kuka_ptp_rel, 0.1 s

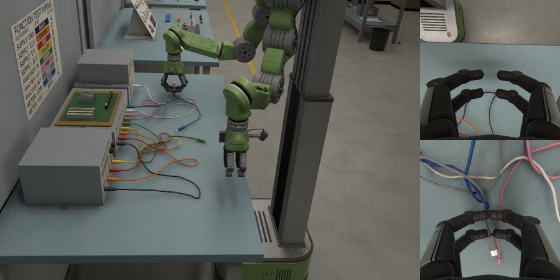R joints 0 -7 22 90 131 133 138, 442 -197 27, 0 0 -100, 99 -12 0, 0, tips 18 -9 130, 18 4 130, -18 12 130, -18 -12 130. L joints 64 -5 31 88 119 149 -35, 250 544 86, 0 0 -100, -1 100 0, 20, tips 18 18 131, 18 -18 130, -18 -19 130, -18 18 131. Torso joints 818. Base. Camera 411 1590 781, -7 -87 -49, -100 5 5

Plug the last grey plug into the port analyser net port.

R: PTP_REL {A1 0.01, A2 0.13, A3 -0.56, A4 -0.11, A5 0.65, A6 -0.96, A7 0.64}
